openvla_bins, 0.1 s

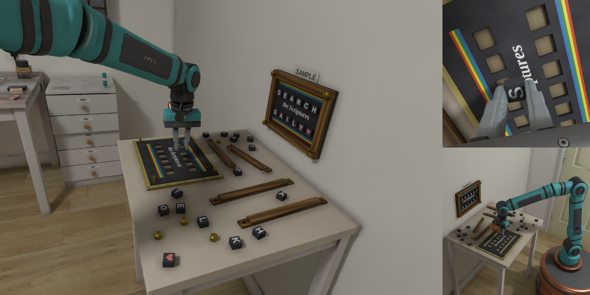R -131 -6 880, -9 89 44, -96 5 -29, 22. Camera 1246, 9 -89 -45

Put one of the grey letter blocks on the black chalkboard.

123 119 144 128 125 127 0
